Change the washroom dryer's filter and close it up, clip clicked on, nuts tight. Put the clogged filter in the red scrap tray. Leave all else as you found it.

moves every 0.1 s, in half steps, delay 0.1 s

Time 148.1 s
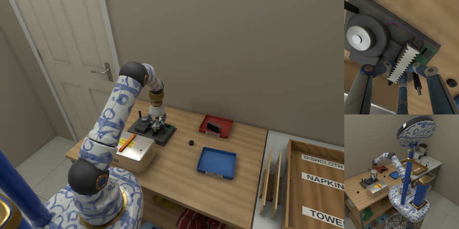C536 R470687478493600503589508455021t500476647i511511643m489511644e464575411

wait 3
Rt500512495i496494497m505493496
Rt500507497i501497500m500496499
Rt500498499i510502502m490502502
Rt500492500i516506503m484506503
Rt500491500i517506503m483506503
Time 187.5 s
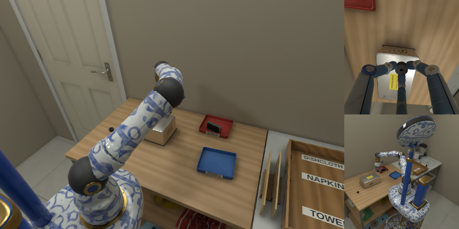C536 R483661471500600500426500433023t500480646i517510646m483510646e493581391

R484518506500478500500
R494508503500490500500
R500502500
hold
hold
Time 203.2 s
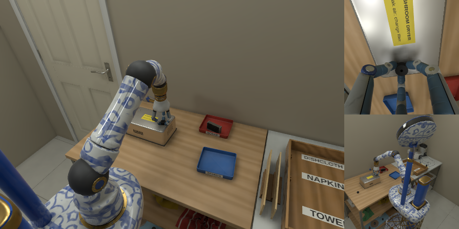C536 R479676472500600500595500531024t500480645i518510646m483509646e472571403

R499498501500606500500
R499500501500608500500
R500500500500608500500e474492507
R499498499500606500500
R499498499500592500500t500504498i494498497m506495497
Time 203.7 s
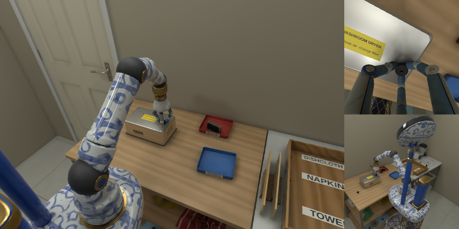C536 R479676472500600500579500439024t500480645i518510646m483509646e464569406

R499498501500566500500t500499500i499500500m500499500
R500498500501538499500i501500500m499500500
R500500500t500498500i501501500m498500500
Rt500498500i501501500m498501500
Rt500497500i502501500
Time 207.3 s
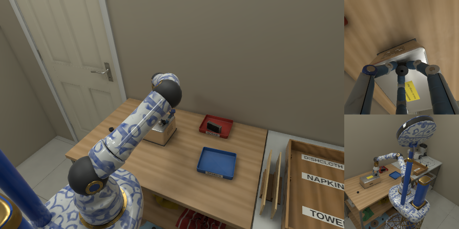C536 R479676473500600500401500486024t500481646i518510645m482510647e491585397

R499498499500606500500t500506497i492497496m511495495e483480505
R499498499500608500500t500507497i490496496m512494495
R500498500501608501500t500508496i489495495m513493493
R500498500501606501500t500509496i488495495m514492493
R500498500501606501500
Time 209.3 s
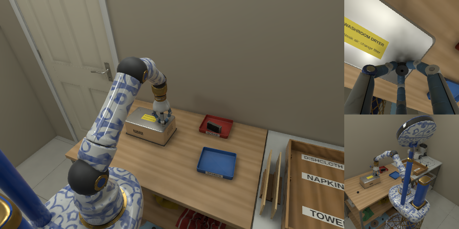C536 R479676472500600500585500447024t500481646i518510646m482509646e464569406

R500500500500564500500t500499500i499500500m500499500
R500500500500536500500i501500500m499500500
R500500500500516500500t500499500i501501500m498500500
Rt500498500i501502500m498501500
Rt500497500i502502500m498501500
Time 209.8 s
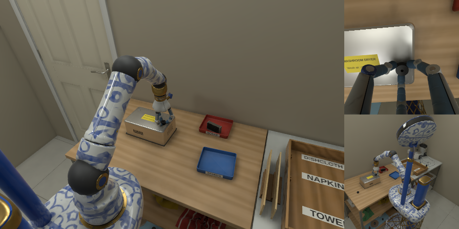C536 R479676473500600500547500412027t500479646i520510646m481510647e461568407

Ri502502500m497501500
Ri501501500m497501500
R500500500500476500500m497501500
R500500500500432500500i499499500m498501500
R501500499500400500500
R501498499501392499500
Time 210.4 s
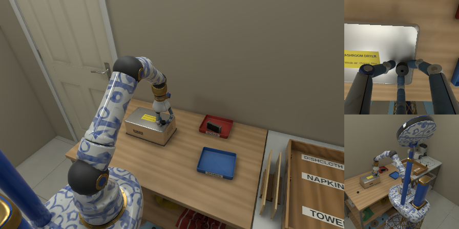C536 R479676473500600500565500424033t500476646i522512646m478511646e462568407

R500498500501390499500e533508486
R500500500500390500500m500501500
R501500499500390500500t500499500i501501500
R500500500500390500500t500498500
R500500500500390500500m500501500
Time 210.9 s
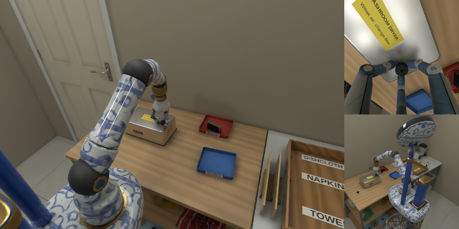C536 R479676472500600500599500514033t500476646i521511646m477512646e470570403

R500500500500390500500i501501500e533514489
R501500499500390500500
R500498500500390500500
R500500500499390499500
R500500500500390497500e530520491
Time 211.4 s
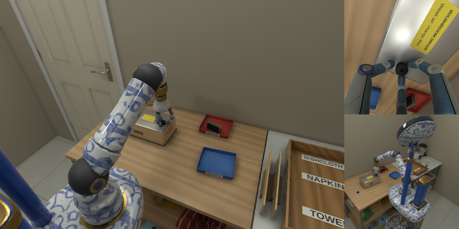C536 R479676472500600500542500591036t500474646i522513646m477513646e478574401

R500500500501390499500
R501500499500390500500
R500500500500390500500
R500500500499388499500
R500500500499390499500e524526494
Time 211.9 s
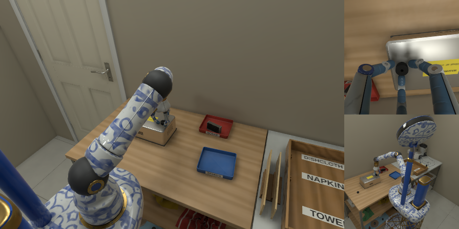C536 R479676472500600500445500584036t500474646i522513646m477513646e485579398

R500500500500390500500
R501500499500390500500t500504500i497498500m504498500
R500500500500390500500
R500500500500414497500i497498500e517520495
R500500500501456499500t500504500i496498500m504498500
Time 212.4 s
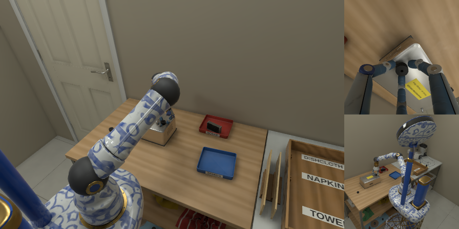C536 R479676472500600500400500499031t500477646i521512646m480512646e490585397

R500500500500488500500t500501500i499500500m502499500
Rt500503499i495497498m506496498
R500500500t500505497i491495495m509495495
R500500500500524500500i492496496
R500498500500562500500t500506498i491495497m510495496
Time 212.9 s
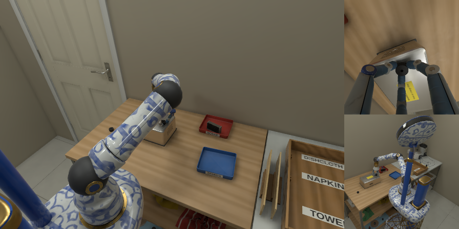C536 R479676473500600500402500479025t500480646i518510646m482510646e492587397

R500498500500590500500i491496497
R499498499500600500500t500507498i490496496m509494496
R500498500501600501500t500508497i488495495m511493495e484480504
R500498500501602501500t500509497i487495494m512492494
R500498500500602500500t500509496
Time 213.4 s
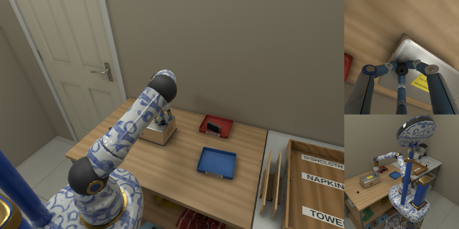C536 R479676473500600500414500551023t500481646i518509646m483510646e487581398

R500500500500602500500i486495494
R500498500501600501500e480484505
R500498500501600501500
R500498500499588501500
R499498501500564500500
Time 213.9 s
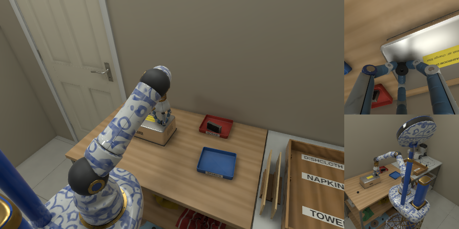C536 R479676472500600500488500599023t500481646i518509646m483510646e482577399

R500498500500536500500t500507497i488497495m509492495
R500498500500516500500t500506498i489499496m507492496
Rt500507497i487498495m508491495
Rt500509496i486497494m509490494
Ri485497494m510490494
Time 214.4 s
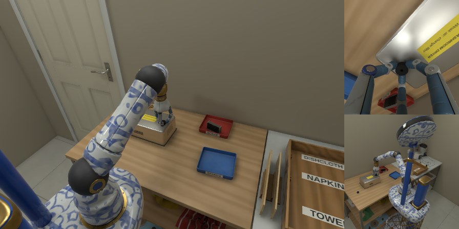C536 R479676472500600500520500598024t500480646i518508646m484511646e479575400

Rt500505498i492499497m505495497
Rt500499500i500500501m500501500
Ri501501500m499501500
Rt500498500i501501500m499501500
Rt500498500i502502499m498500500
Rt500497500m498501500
Rt500494500i505504500m494503500
Rm494503500
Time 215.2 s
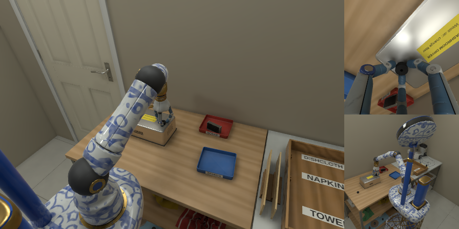C536 R479676473500600500520500598031t500476646i521510646m481512646e479575400

Rt500496500i503504500m495502500
Ri501502500
hold
R500498500
R500480500
R499452499500498500500
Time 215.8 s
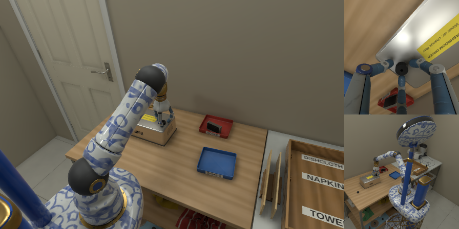C536 R479676472500600500520500598041t500471646i525514646m475515647e479575400

R490438501500488500500
R471446507500476500500e493484490
R453464514500466500500
R438484516500462500500
R431496517500462500500
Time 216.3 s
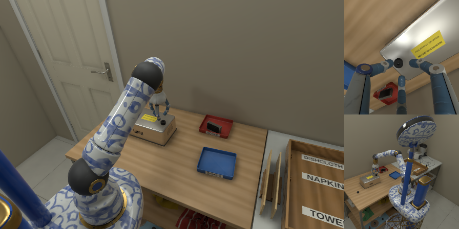C536 R474664474500600500505500600041t500471646i525514646m475515647e477570398

R431500517500462500500
R431500517500462500500
R431500517500462500500
R431500517500462500500
R431500517500462500500
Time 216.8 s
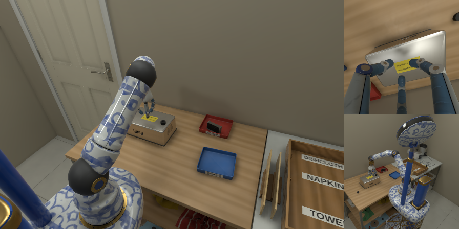C536 R456664478500600500470500595041t500471646i525514646m475515647e471571404

R431500517500462500500e483518526
R431500517500462500500
R431498517500462500500
R430500515500464500500
R431500517501464501500
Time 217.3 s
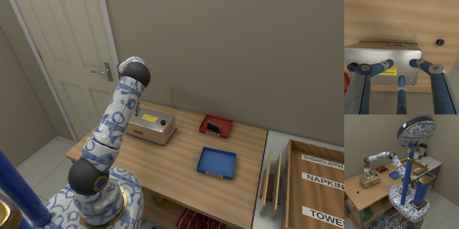C536 R438664483500600500439500579041t500471646i525514646m475515647e465575411

R431500517500462500500
R431498517500462500500
R431500517500462500500
R433504516501462501500
R433508516501464501500
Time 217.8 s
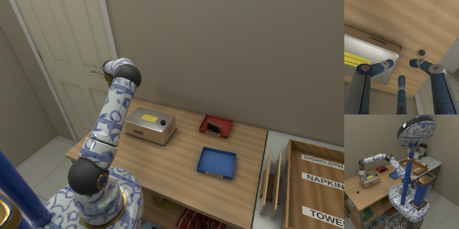C536 R419664487500600500416501554041t500471646i525514646m475515647e456580418

R434516517500464500500e465534527
R437526517501462499500
R446538515501462499500
R456550511501462501500
R467558509501462501500
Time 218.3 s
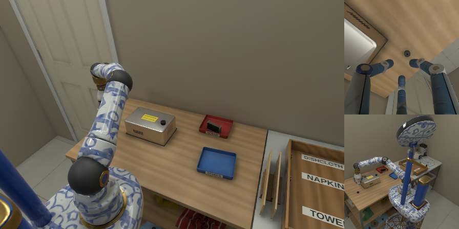C536 R403669492501600500403501522041t500471646i525514646m475515647e446589425

R479564506501462501500
R487566504501468499500
R496564501501478499500
R499546501501486501500
R500522500501494501500
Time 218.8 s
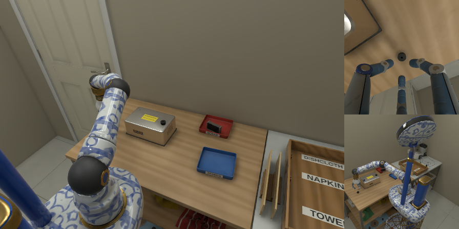C536 R397686493501600500400501493041t500471646i525514646m475515647e442599429

R501506499
hold
R500500500
hold
hold
R501520499i499500500m501499500e504518504
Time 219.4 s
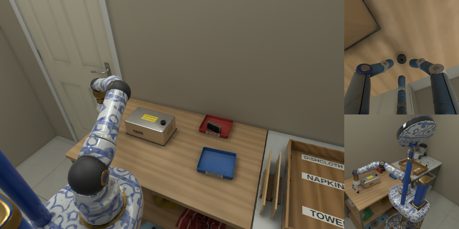C536 R397689493500600500401500490041t500471646i525514646m475515647e442601430

R503540500t500504499i494497498m506496498
R503546500t500501500i499500500m501499500
R501540499t500504499i495497498m506497498
R500534497t500499501i502501501m498501501
R500526500t500502500i497498500m504498499
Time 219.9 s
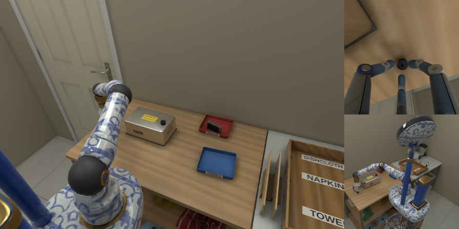C536 R398698493500600500401500490035t500474646i522512645m478513646e442606431

R499514501t500499501i503502502m497501501
Ri502501501m498501501
hold
Rt500502500i498499500m502499500
Rt500505500i496498500m504498500
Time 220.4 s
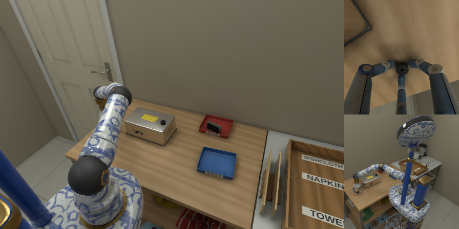C536 R398701493500600500401500490037t500474647i523513646m477513647e442608431

hold
Rt500505500i496498500m504498500
Rt500501499i498499499m502499499
Rt500504498i494496497m506496497
Rt500508497i489494495m511494495
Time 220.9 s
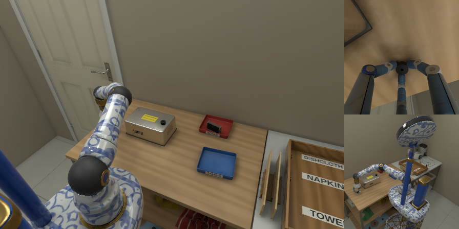C536 R398701493500600500401500490027t500479646i519511646m481511646e442608431

Rt500510496i487493494m513493494
hold
hold
R501466499
R501432499500498500500
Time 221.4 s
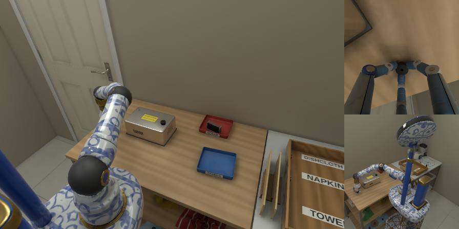C536 R398701493500600500401500490024t500481646i518510646m482509646e442608431

R501410499500490500500
R503408500499478499500
R511408503499468499500e510464488
R518412505500462500500e517472489
R532420508500462500500
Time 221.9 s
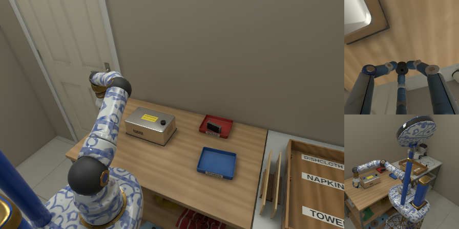C536 R399678493500600501404500473024t500481646i518510646m482509646e444597428

R545428513500462500500
R557442518497460500500
R570456523499460499500
R577474524500460500500
R582486525500460500500
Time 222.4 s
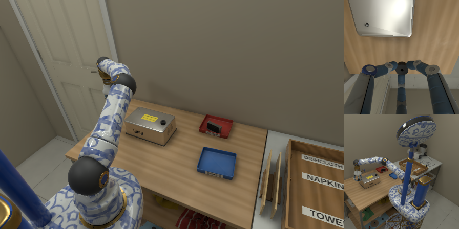C536 R413662498500600500420500440024t500481646i518510646m482509646e450592426

R584496526500460500500m513495494
R582500528500462497500
R581500526500462497500
R574502524501464499500
R559514519501468499500
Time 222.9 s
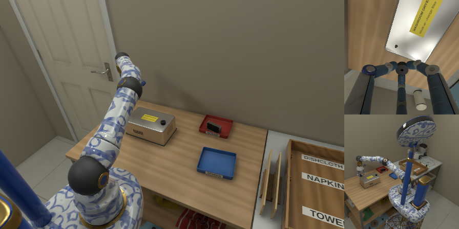C536 R435661505500600500446500416024t500481645i518510646m483510646e455597426

R539522513501476499500
R520518506500486500500
R507508502500494500500
R500502500501498499500
hold
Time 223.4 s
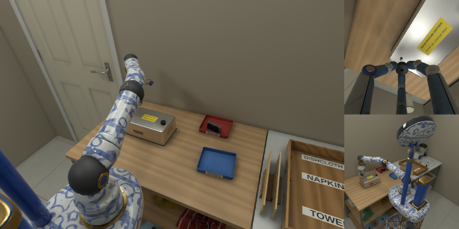C536 R442665507500600500459500409024t500481645i518510646m483510646e456601427

hold
R501520501
R500538503
R500544503
R500536503
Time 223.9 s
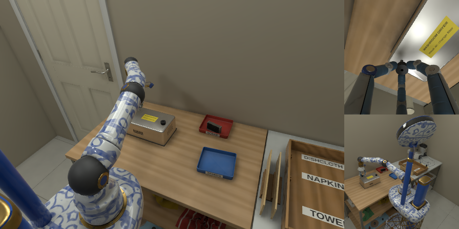C536 R442670508500600500459500409024t500481645i518510646m483510646e456603427

R500526500e505520506
R500520500
hold
R501504499
hold
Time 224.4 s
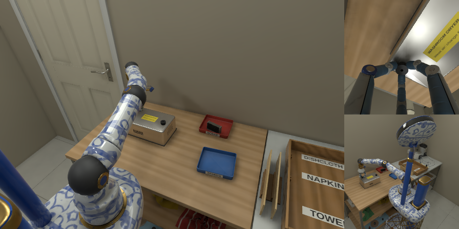C536 R442675508500600500459500409024t500481645i517510646m483510645e457606428

hold
R501502499500544500500
R501502499499590501500
R501502499499610501500
R501502499499612501500
R501502499500612500500
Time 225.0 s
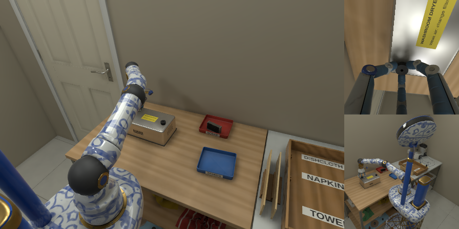C536 R442675508500600500420500440024t500481645i518510645m483510645e456605428

R500502500500612500500e499500501
R500502500499612501500
R501502499499612501500
R500502500500612500500
R500502500500612500500
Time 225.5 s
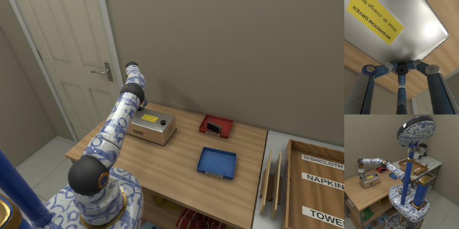C536 R442675508500600500406500535024t500481645i518510646m483510645e455604428

R500502500500614503500
R500502500500612503500i487495495m511494495
R500502500499612501500e496500501
R499502501500612500500
R500502503500612500500
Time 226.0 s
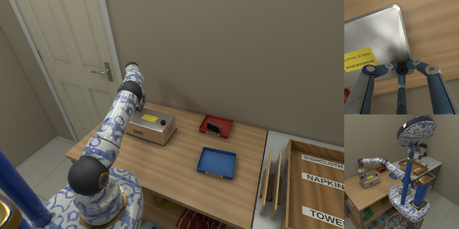C536 R442675508500600500480500598024t500481645i518510646m483510645e454602428

R501502501500612500500
R501502501501612501500
R501502501501612501500
R501502501499614501500e493500501
R501502501499614501500
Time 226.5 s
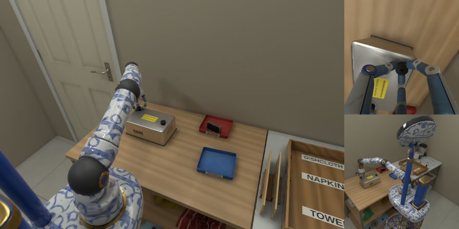C536 R442675508500600501572500570024t500481645i518510646m483510645e452599428

R501502501500612500500
R501502501500612500500
R501502501500614500500
R501502501500614500500
R501502501500612500500e494498500
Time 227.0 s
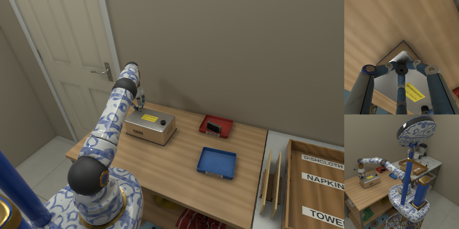C536 R442675508500600500597500475024t500481645i517510646m483510645e449598428

R501502501500606500500t500507497i491496496m509496496
R501502501501582501500t500502499i497499499m503498499
R500502500500554500500t500499500i501500500m499500500
R501502499500528500500t500498500i501500500m499500500
Rt500498500i501501500m499501500
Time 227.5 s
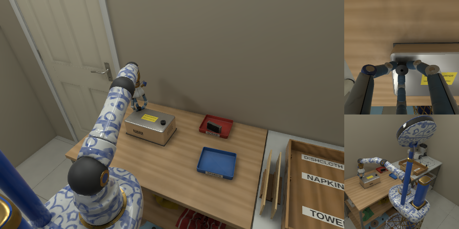C536 R442675508500600500550500413025t500480646i518510646m482510646e447597428

Rt500498500i502501500m498501500
Rt500498500i502501500
R500498500500492500500
R500498500500456500500t500498500i501501500m499501500
R500500500500418500500i501501500
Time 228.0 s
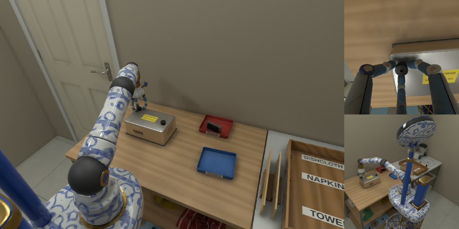C536 R442676508500600500548500412031t500477646i521511646m479511646e447597428

R500500500500396500500t500498501m499501501
R500500500500392500500i501501501
R501500499500392500500e514510501
R500500500501392499500
R500498500501392499500
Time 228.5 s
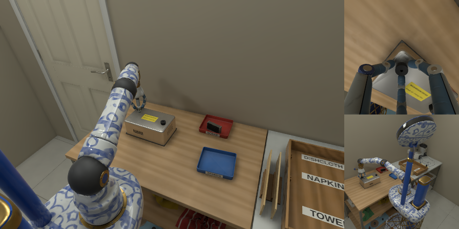C536 R442676508500600500598500481035t500474647i522513647m478512647e449599428

R500498500500392500500
R501500499500392500500
R501500499500392500500
R500500500501392499500e513512502
R500500500501392499500
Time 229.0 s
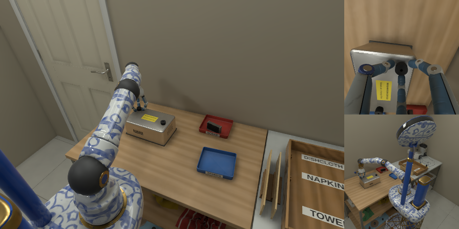C536 R442676508500600500570500572035t500474647i522513647m478513647e452600428

R501500501500392500500
R500498500499392499500
R500500500499392499500
R499500499501390499500
R501500499501390499500
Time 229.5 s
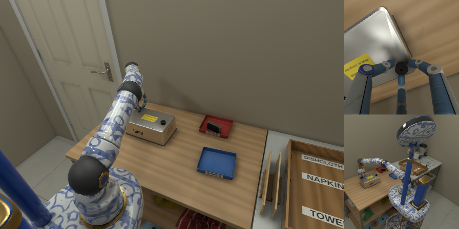C536 R442676508500600500479500598035t500474647i522513647m478512647e453602428

R501498499500392500500e510510499
R500500500500392500500
R500502500500392500500
R500500500501392499500
R500498500501392499500
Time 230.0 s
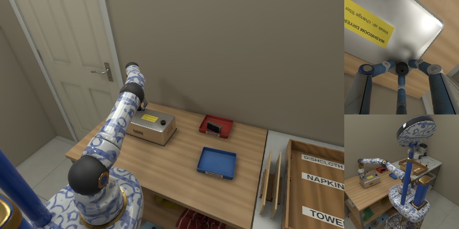C536 R442676508500600500407500536035t500474647i522513647m478512647e455604428

R500500500500392497500
R500500500499392499500e503514500
R500500500500392500500
R501500499500390500500t500503500i497498500m503499500
R500500500501392499500t500505500i495497500m505497500
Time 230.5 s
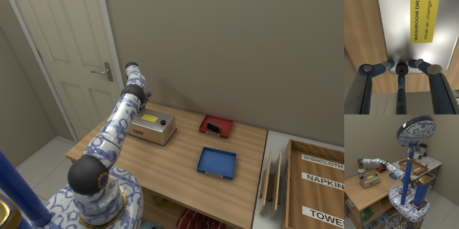C536 R442676508500600500418500442035t500474647i522513647m478513647e456606428

R497500500501400499500t500505500i495497500
R500500500500436500500t500501500i497499499m502499499
R501500499500474500500t500503498i494497497m506497497
Rt500507496i490494494m511495494
Rt500504498i494496497m508496497
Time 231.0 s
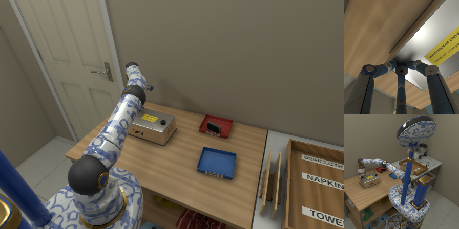C536 R442676508500600500474500404026t500479646i517511647m481510647e457606428

R500498500500508500500t500505498i492495496m509496496
R500496500500546500500e500502500
R500498500500588500500
R501498499500610500500t500505498i490495495m509494495
R500498500500614500500t500506498i489495495m510493495
